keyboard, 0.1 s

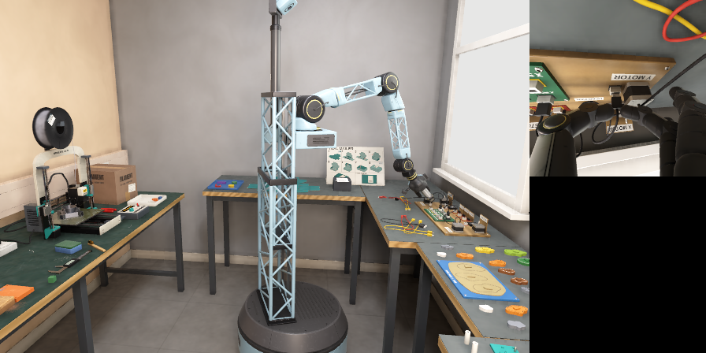R 969 580 2050, 67 74 11, 0 -15 99, 9, tips 0 -18 158, 30 94 177, 0 14 162, -30 94 177. Base. Camera 635, 0 21 98, 100 0 0

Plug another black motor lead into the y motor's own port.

> f2 x9
